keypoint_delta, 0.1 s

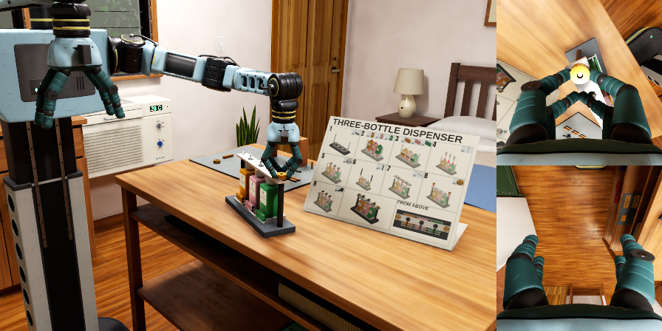R -299 165 805, 0 100 0, 74 0 67, 112, tips 19 -66 131, 19 66 131, -19 66 131, -19 -66 131. L 89 379 1130, -1 100 0, -100 -1 4, 20, tips 19 19 130, 19 -17 131, -19 -6 127, -19 6 127. Base. Camera 548, 0 31 95, 100 -1 0

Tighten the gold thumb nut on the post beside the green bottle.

R500500500 L510499494521501514481500487t500490497i500519492m500506497r500494497 B500500500
